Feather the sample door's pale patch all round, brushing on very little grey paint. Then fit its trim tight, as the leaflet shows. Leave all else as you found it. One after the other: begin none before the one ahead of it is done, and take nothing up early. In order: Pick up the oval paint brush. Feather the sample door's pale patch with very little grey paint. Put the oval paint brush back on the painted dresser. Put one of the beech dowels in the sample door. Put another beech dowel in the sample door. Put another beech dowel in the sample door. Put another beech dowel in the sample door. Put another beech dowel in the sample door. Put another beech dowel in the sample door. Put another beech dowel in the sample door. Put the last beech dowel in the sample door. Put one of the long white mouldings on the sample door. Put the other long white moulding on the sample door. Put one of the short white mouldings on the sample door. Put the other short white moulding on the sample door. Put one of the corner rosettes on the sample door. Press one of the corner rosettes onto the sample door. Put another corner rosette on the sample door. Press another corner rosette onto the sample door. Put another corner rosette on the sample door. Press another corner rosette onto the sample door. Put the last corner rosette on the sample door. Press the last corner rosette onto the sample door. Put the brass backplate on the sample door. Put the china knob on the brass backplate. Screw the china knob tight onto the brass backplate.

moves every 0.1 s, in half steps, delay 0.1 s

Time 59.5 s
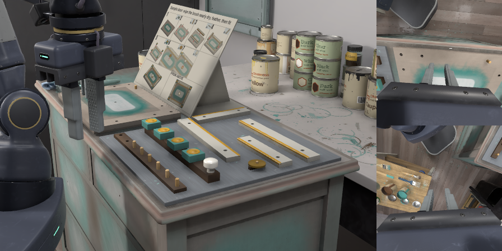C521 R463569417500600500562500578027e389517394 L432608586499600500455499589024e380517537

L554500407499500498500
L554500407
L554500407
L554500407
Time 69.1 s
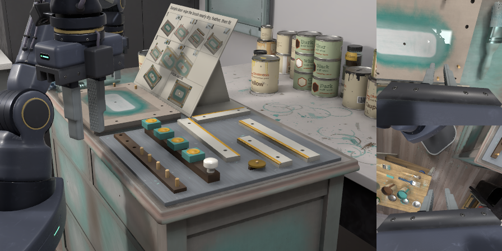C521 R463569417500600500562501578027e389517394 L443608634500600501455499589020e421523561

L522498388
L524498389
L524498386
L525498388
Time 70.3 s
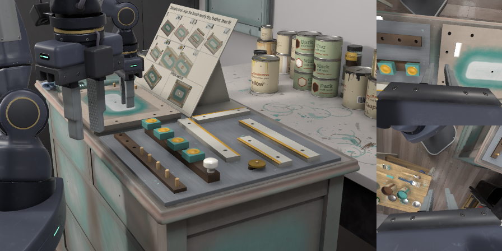C521 R463569417500600500562500578027e389517394 L460608564500600501455499589024e392517545

L525498388
L525498388497500500500
L525500388
L525500391
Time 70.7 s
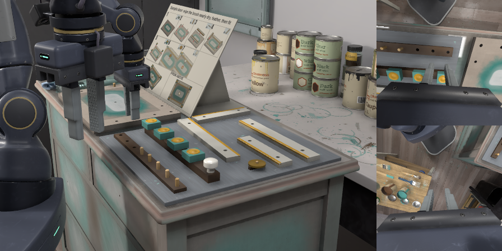C521 R463569417500600500562500578027e389517394 L466608541500600501455499589024e396517548

L523502402
L520504414
L512512442
L507518468
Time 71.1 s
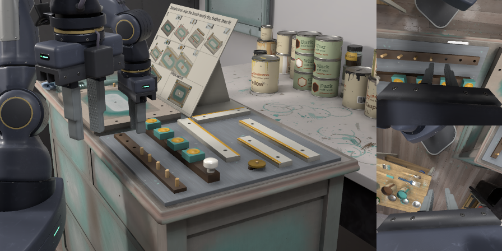C521 R463569417500600500562500578027e389517394 L470609521500600501455499589024e407517551

L502514489
hold
hold
hold
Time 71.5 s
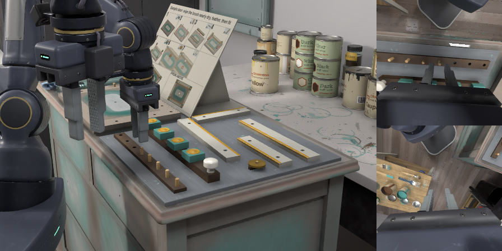C521 R463569417500600500562500578027e389517394 L471612519500600500455500589024e409518551

hold
hold
L500500503
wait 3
L498520501
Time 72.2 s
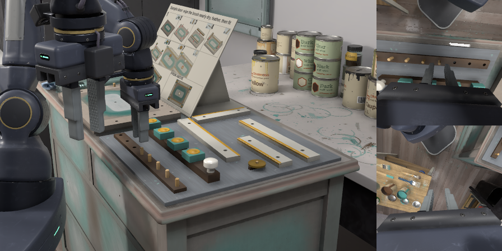C521 R463569417500600500562500578027e389517394 L471612519500600500455500589024e409518551

L498538501
L498536501
L498522501
L497510500
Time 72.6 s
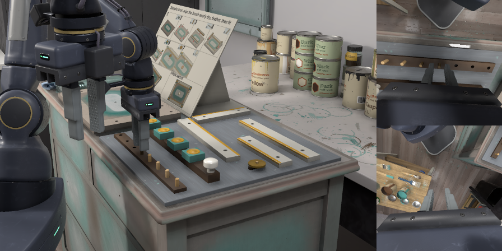C521 R463569417500600500562500578027e389517394 L471618519500600500455500589024e413518552

hold
hold
L497498500500500500476
hold
hold
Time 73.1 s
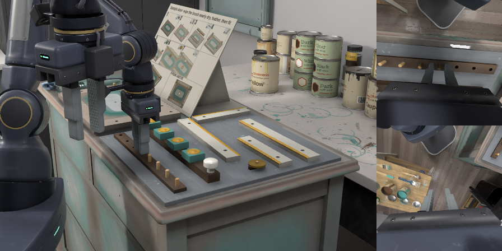C521 R463569417500600500562500578027e389517394 L471619519500600500455500589024e414518552

hold
hold
hold
L498496501
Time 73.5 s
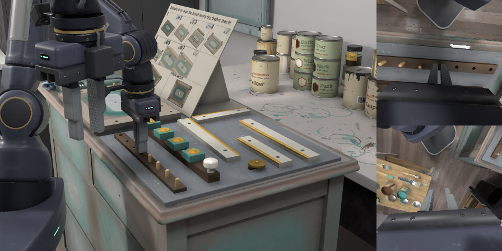C521 R463569417500600500562500578027e389517394 L471619519500600500455500589006e414518552

L498484501
L497468502
L493448510
L486438525
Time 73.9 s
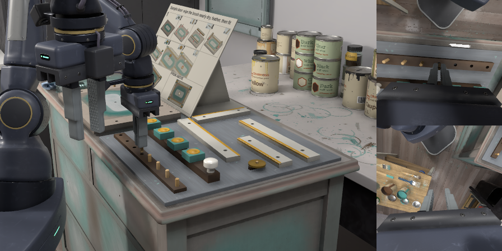C521 R463569417500600500562500578027e389517394 L471613520500600500455500589006e409517551

L473452554
L463474581
L455492594
L453498598
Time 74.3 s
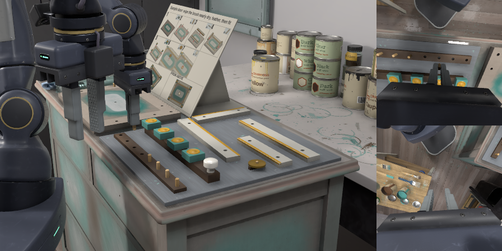C521 R463569417500600500562500578027e389517394 L464606535500600499455501589006e393517548

L454500597
L453500598e458500469
L454498597
L454498600
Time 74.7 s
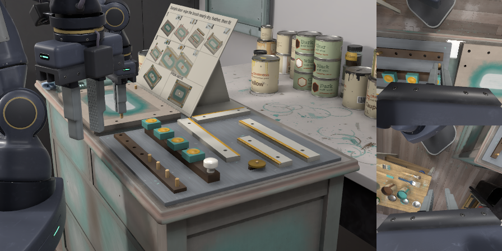C521 R463569417500600500562500578027e389517394 L454606555500600499455501589006e383518542

L455500599
L454500597
L457500598
L457500598
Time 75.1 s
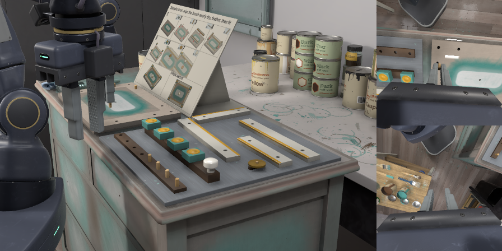C521 R463569417500600500562500578027e389517394 L445606576500600499455501589006e382517540

L454500600
L454500597
L456500596
L454500600
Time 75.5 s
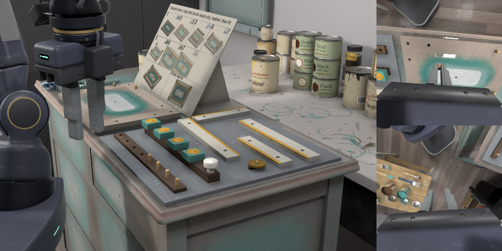C521 R463569417500600500562500578027e389517394 L435606597500600499455501589006e389516542

L455498599
L455498599
L454500597
L454500597
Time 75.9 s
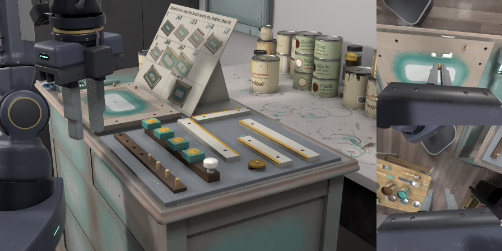C521 R463569417500600500562500578027e389517394 L425606618500600499455501589006e405517549

L456498596
L456500596
L460506585
L466512566
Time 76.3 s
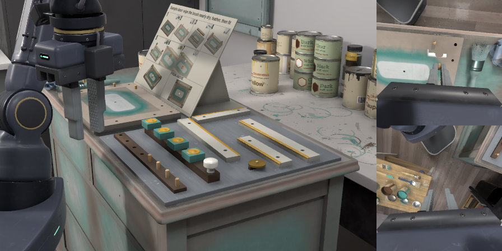C521 R463569417500600500562500578027e389517394 L417607637500600499455501589006e424525563

L479518540
L490522517
L497514502
hold
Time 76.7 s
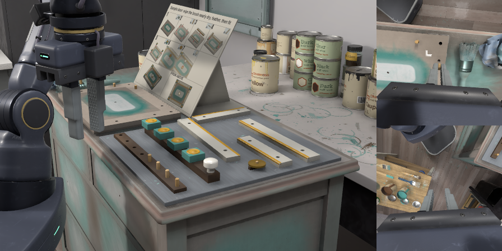C521 R463569417500600500562500578027e389517394 L414611643500600500455500589006e428530569

hold
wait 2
L499498496
hold
hold
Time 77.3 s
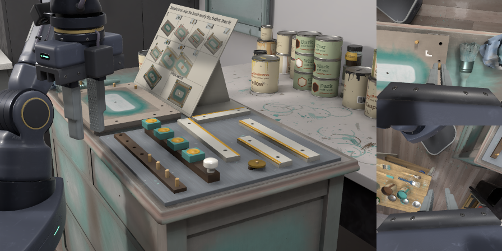C521 R463569417500600500562500578027e389517394 L414611642500600500455500589006e427530569

hold
L498512497
L498524497
L499524498
L497516500
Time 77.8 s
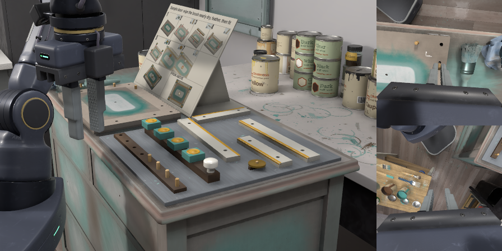C521 R463569417500600500562500578027e389517394 L414614642500600500455500589006e428531570

L496514498
L498514497
L499516498
L499514498
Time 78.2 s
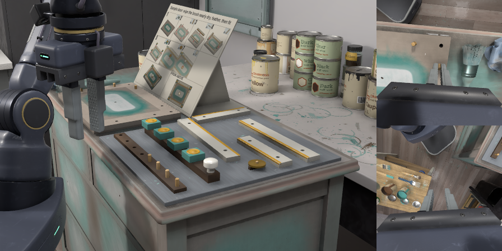C521 R463569417500600500562500578027e389517394 L414617642500600500455500589006e429531571

L499508498
hold
hold
L499500498500500500514
hold
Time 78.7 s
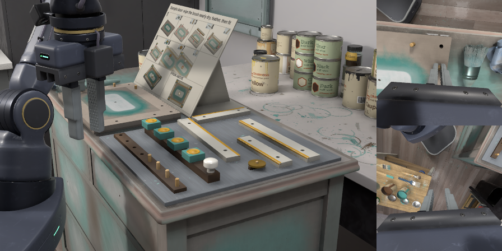C521 R463569417500600500562500578027e389517394 L414619642500600500455500589006e429532571

hold
hold
hold
L498498497
L498486497
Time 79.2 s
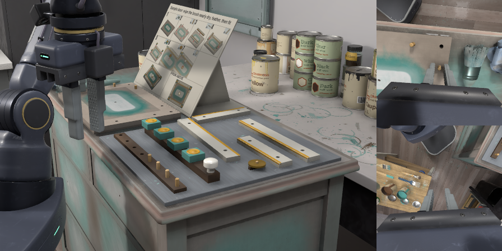C521 R463569417500600500562500578027e389517394 L414619642500600500455500589020e429532571

L498466497
L506452481
L519448454
L532460425
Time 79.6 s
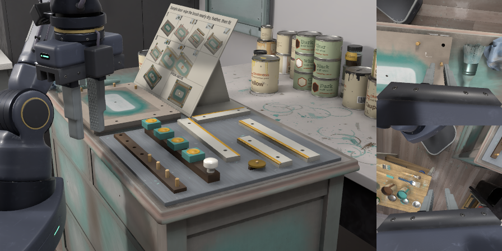C521 R463569417500600500562501578027e389517394 L416611638500600500455500589020e426527565

L539480407
L542496401500500500504
L545500401
L545498398
